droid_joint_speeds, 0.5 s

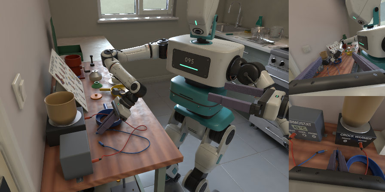R joints 84 32 -101 113 -143 94 110, 543 -171 26, 65 -29 -71, -40 -92 0, 8. L joints 10 50 34 113 -41 90 -45, 332 255 319, 12 -99 -7, -99 -12 -9, 128. Torso joints 298. Base. Camera 911 507 616, -61 -64 -48, -73 68 1

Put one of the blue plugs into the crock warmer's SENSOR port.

[0.12, 0.20, 0.01, 0.16, 0.08, -0.03, -0.08, 1.00, 0.00, 0.00, 0.00, 0.00, 0.00, 0.00, 0.00, 0.00, 0.000, 0.000, 0.000, 0.000]
